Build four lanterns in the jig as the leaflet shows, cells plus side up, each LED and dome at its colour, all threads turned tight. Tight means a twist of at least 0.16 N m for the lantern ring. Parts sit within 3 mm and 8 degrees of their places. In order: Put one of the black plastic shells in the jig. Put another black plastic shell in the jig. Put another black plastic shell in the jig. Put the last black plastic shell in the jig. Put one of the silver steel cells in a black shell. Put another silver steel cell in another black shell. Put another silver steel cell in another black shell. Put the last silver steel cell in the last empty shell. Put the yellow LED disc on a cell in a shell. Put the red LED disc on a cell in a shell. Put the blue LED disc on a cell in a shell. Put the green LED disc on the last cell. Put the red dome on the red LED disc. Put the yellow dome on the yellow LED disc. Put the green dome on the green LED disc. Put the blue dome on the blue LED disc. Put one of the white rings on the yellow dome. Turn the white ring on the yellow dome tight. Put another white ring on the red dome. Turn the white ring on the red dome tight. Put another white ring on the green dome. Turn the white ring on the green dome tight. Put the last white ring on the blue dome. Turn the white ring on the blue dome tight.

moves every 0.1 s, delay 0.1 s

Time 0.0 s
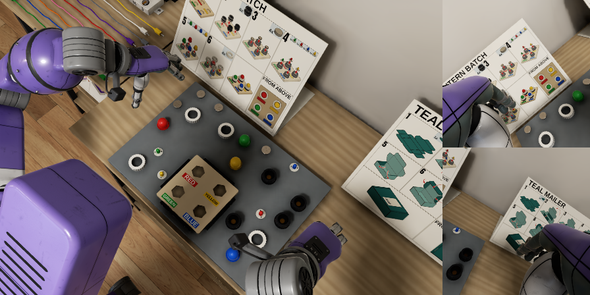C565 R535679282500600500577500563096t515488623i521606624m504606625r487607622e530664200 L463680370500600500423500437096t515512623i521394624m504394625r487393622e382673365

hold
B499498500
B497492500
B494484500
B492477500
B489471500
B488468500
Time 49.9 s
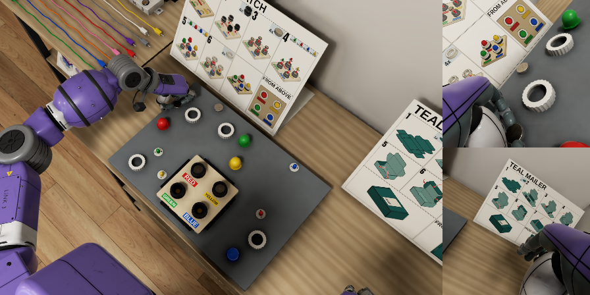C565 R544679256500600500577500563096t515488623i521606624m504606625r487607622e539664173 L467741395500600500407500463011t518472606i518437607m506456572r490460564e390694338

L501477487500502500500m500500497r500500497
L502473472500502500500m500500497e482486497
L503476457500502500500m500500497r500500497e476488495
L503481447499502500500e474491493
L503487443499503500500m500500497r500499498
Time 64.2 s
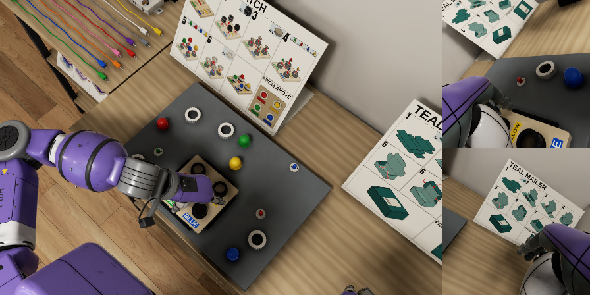C565 R544679256500600500577500563096t515488623i521606624m504606625r487607622e539664173 L484726318500600500401500483065t516508624i515398625m507457574r490460566e389689339

L490495510500496500500t500488500i500512500
L486497514500496500500t500489500i500513500
L482498517500496500500t500488500i500513500
L480499519500496500500t500487500i500513500
L479500520500496501500t500488500i500512500
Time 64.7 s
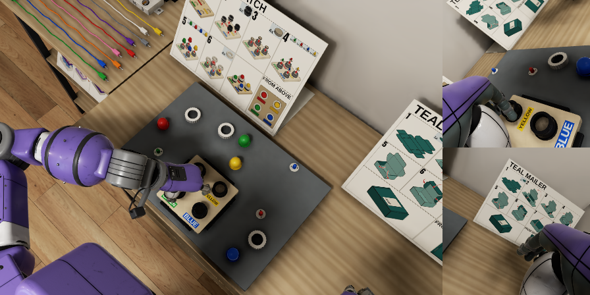C565 R544679256500600500577500563096t515488623i521606624m504606625r487607622e539664173 L476725325500600500403500476035t515488625i515420625m507457574r490460566e380688336

L479501521500496501500t500490500i500512500
L479501521500496500500t500491500i500504500
L478502521500496500500t500497500i500504500
L479504520500496500500t500497500i500503500
L480506518500497500500i500502500
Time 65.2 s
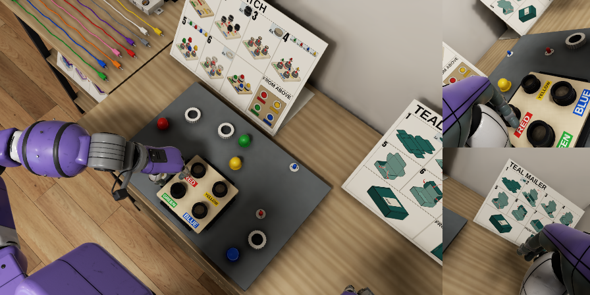C565 R544679256500600500577500563096t515488623i521606624m504606625r487607622e539664173 L465726336500600500405500469019t515477625i515431625m507457574r490460566e368686331

L483507516501497500500t500493499i500506499m500500498r500500498
L486509514500496500500t500498500i500501500m500500501r500500501
L492510509500496500500t500495499i500505499m500500499r500500499
L496510504t499501500i499498500m500500501r500500501
L499507501
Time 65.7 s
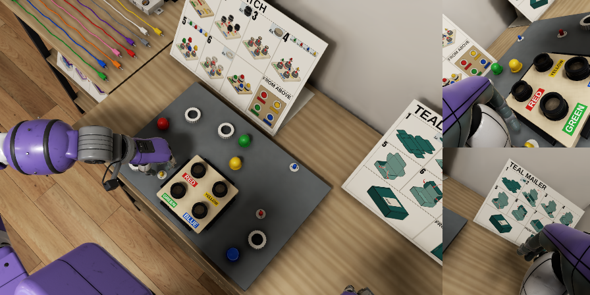C565 R544679256500600500577500563096t515488623i521606624m504606625r487607622e539664173 L459730342500600500407500464011t515472624i515435625m507457573r490460565e362686328

hold
L500500500
Lt500501500
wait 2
L500503501500499500500t500495500i500503500
L500507501
L500510500i500503500
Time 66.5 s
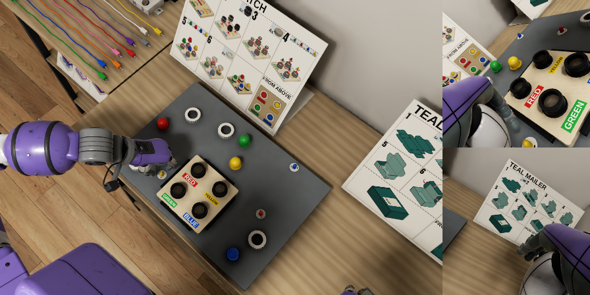C565 R544679256500600500577500563096t515488623i521606624m504606625r487607622e539664173 L459732342500600500407500463012t515472624i515434625m507457574r490460566e362686328

L500510500t500496500i500503500
L500507500i500503500
L500504500t500496500i500504500
Lt500496500i500504500
Lt500496500i500504500
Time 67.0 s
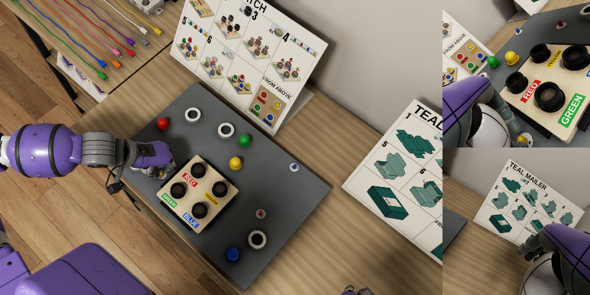C565 R544679256500600500577500563096t515488623i521606624m504606625r487607622e539664173 L459736342500600500407500463003t515466624i515438625m507457574r490460566e362686328

Lt500496500i500504500
Lt500496500i500504500
Lt500499499i500501499
Lt501495498i501505498m500500499r500500498
L501498500t501492497i501508497m500500497r500500497
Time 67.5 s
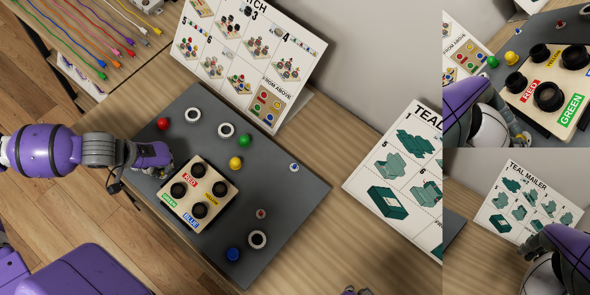C565 R544679256500600500577500563096t515488623i521606624m504606625r487607622e539664173 L459735342500600500407500463000t515463624i516441625m507457574r490460566e362686328

L504488499i501507498r500500497
L511477497500501500500m500500497r500500497
L525473493m500500497r500500497
L539475488500501500500m500500497r500500497e541503521
L549482485500501500500m500500497r500500497e551502522
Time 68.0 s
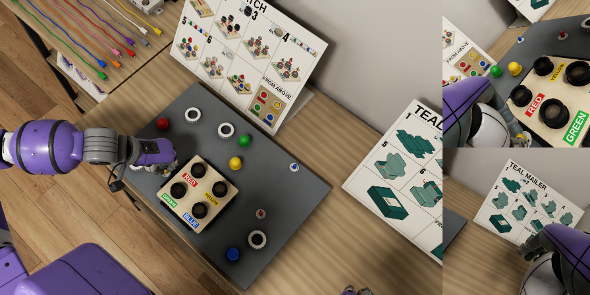C565 R544679255500600500577500563096t515488623i521606624m504606625r487607622e539664173 L466727340500600500407500464000t515462624i516442625m507456569r490460561e371687333

L553489484e557502520
L553497484500501500500m500500497r500499497
L549501485500502500500
L539506488m500500497
L525512492m500499498r500499499
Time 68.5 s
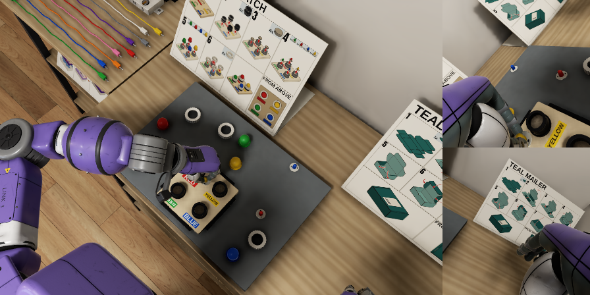C565 R544679256500600500577500563096t515488623i521606624m504606625r487607622e539665174 L493723332499600500406499467000t515462624i516442625m507456565r490459557e399689340

L512510496
hold
hold
L500500500
hold
L499501500
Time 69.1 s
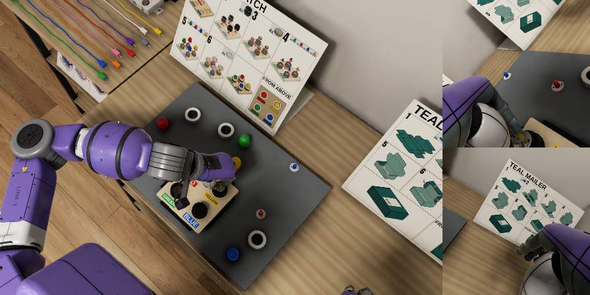C565 R544679256500600500577500563096t515488623i521606624m504606625r487607622e539665174 L497726330500600500406500466000t515462624i516442625m507455564r490458556e402690340

L498503500
L498505500
L499506500
L500504500
hold
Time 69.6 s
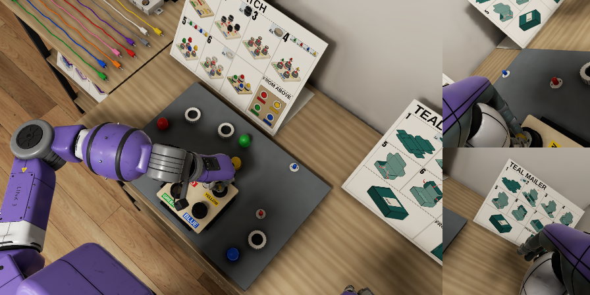C565 R544679256500600500577500563096t515488623i521606624m504606625r487607622e539665173 L497728330500600500406500466000t515462624i516442625m507455564r490458556e401691340

hold
Lt501496499i501505499m500500499r500499500
Lt500499500i500501500m500500499r500499500
Lt500501500i500499500m500500501r500501500
Lt500501500i500498500m500500501r500501500
Lt500502500i500498500
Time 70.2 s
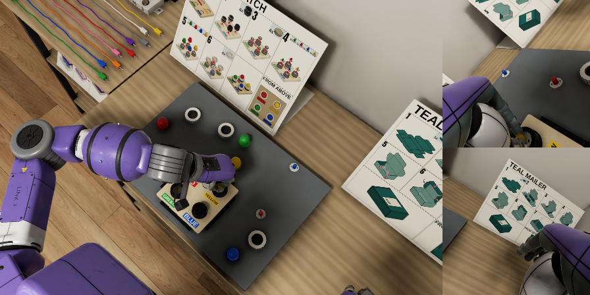C565 R544679256500600500577500563096t515488623i521606624m504606625r487607622e539665173 L497728330500600500406500466000t515463624i516441625m507455564r490458556e401691340

Lt500502500i499497500
Lt500508500i499493500m500500502r500501502
Lt500509500i499492500m500501505r500501505
Lm499500505r500502506
Li500498500m499499504r500501506
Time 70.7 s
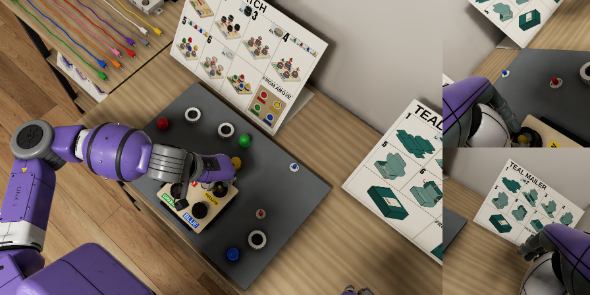C565 R544679256500600500577500563096t515488623i521606624m504606625r487607622e539665174 L497728330500600500406500466013t515472624i515433625m507456567r490459559e401691340

Lm499499503r500500505
Lm500500502
L502498499m500500502
L508493495m500500502r500500501
L518489490500499500500m500500502
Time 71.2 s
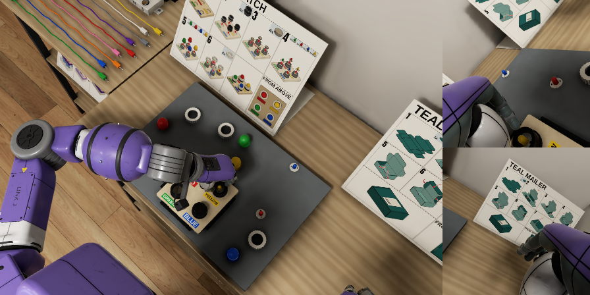C565 R544679256500600500577500563096t515488623i521606624m504606625r487607622e539665174 L497728330500600500406500466015t515474624i515432625m506455571r490460565e403691340

L533492482e537495499
L543499476500499500500m500500501
L547504474501499500500m500501501
L543509476500498500500
L531514482m500500501
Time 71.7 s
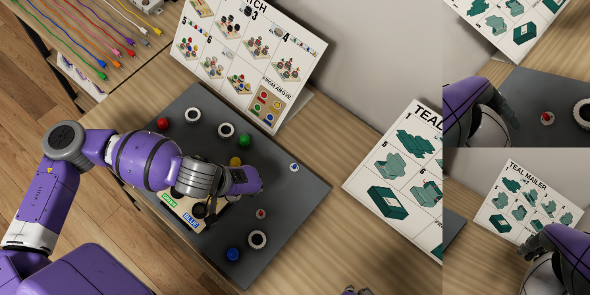C565 R544679256500600500577500563096t515488623i521606624m504606625r487607622e539665174 L516726320499600500406499465015t515474624i515432625m506456573r490460566e426691337

L518516489m500500501
L507510496
L502503499
hold
hold
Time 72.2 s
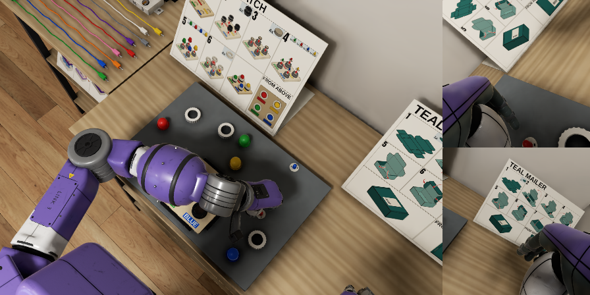C565 R544679256500600500577500563096t515488623i521606624m504606625r487607622e539665174 L523731316500600500407500464015t515474624i515432625m506457574r490460566e431693335

L500503501t500497500i500504500
L500507501t500496500i500505500
L500510500t500496500i500505500
L500510500t500496500i500505500e499501500
L500507500t500497500i500505500
L500503501t500496500i501505500
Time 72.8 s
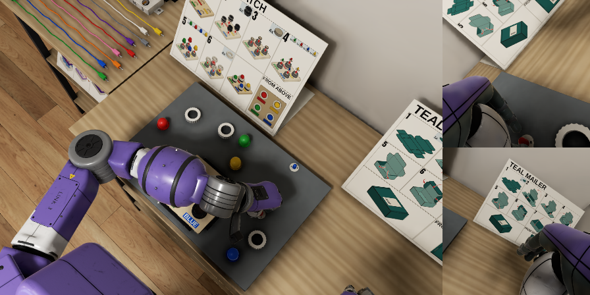C565 R544679256500600500577500563096t515488623i521606624m504606625r487607622e539664173 L523735316500600500407500464006t515469624i515438626m506457574r490460566e430694335

L500502500t500496500i501505500
Lt500496500i501505500
Lt500496500i500505500
Lt500498499i500503499
Lt501494498i501507497m500500498r500500498
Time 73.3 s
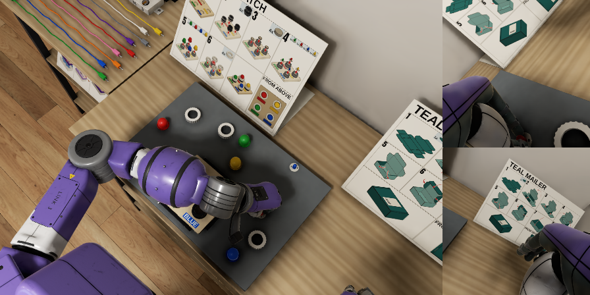C565 R544679256500600500577500563096t515488623i521606624m504606625r487607622e539664173 L523735316500600500407500464000t515465625i516444626m506457574r490460566e430694335

Lt501492497i502509496m500500497r500500497
L499498500m500500497r500500497
L496489503501499500500t500491497m500500497r500500497
L490478507t501491498m500500497r500500497
L478474515500499500500m500500497r500500497
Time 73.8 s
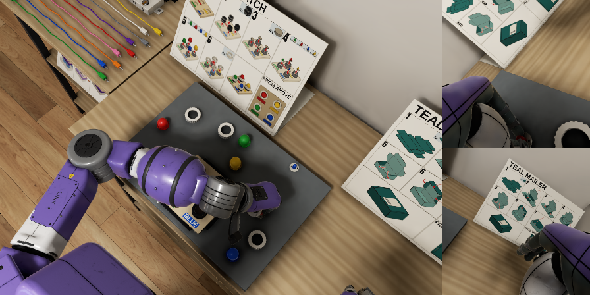C565 R544679256500600500577500563096t515488623i521606624m504606625r487607622e539664173 L522733317500600501407500463000t515464624i517445625m506456570r490460562e428692336

L465476524499498500500
L458481529m500500497r500499497
L456486530500499500500e453492507
L455491530500499501500m500500497r500499498e451493504
L454494531500498501500e449495501
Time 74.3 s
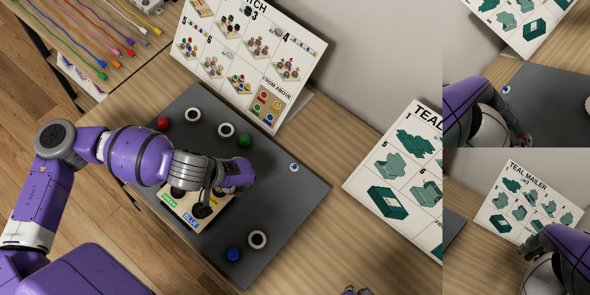C565 R544680256500600500577500563096t515488623i521606624m504606625r487607622e539664173 L503722330500600500408501461000t515464624i517445625m506456566r490459558e406688340

L456497530m500499497r500499499e452496497
L458501529500498500500
L471509520
L486518509
L496514504
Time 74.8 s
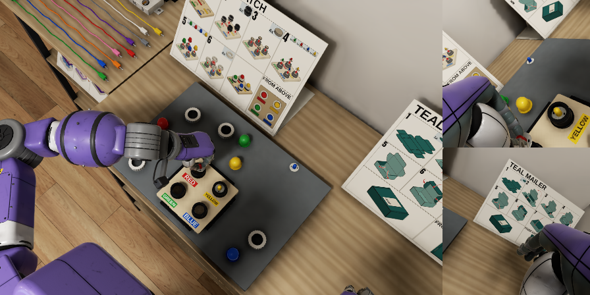C565 R544679256500600500577500563096t515488623i521606624m504606625r487607622e539664173 L484724343501600500409501459000t515464624i517445625m506455563r490458556e387688338

hold
hold
hold
hold
L500501500
L499503500
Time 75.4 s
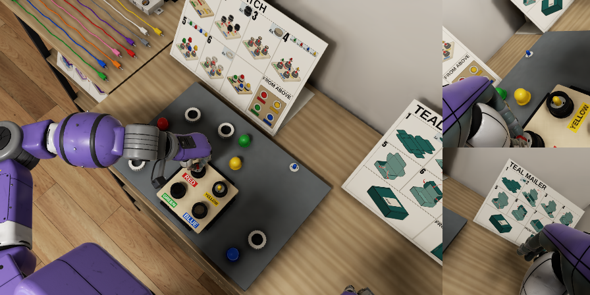C565 R544679256500600500577500563096t515488623i521606624m504606625r487607622e539664173 L483726343500600500409500459000t515464624i517445625m506455563r490458556e386689338

L499505500
L500505500
L500504500
hold
hold
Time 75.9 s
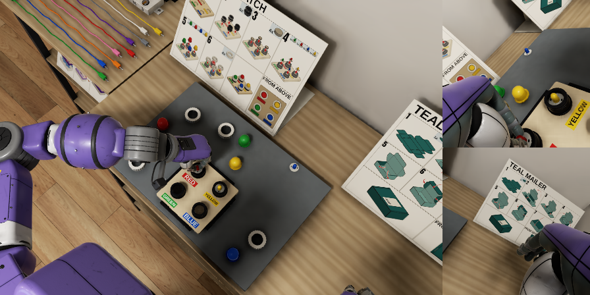C565 R544679256500600500577500563096t515488623i521606624m504606625r487607622e539664173 L483728343500600500409500459000t515464624i517445625m506455563r490458556e386689338

Lt503491497i501508498r499499499
hold
Lt501495498i500505498
Lt499499500i500502499r501501501
Lt499501500i500500499
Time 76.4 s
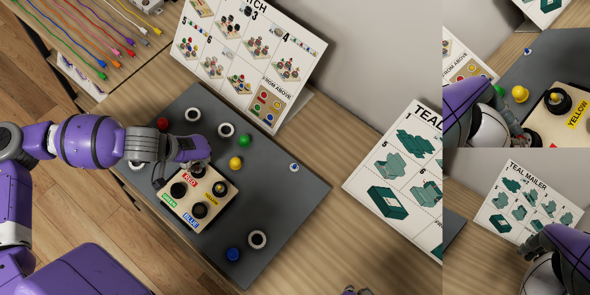C565 R544679256500600500577500563096t515488623i521606624m504606625r487607622e539664173 L483728343500600500409500459000t516464624i516444626m506455563r490457556e386689338

Lt499502500i500499500
Lt500502500i500498500
Lt500502500i500498500
Lt500506500i500493500m500500502r500501502
Lt500508500i499491500m500503504r500501505
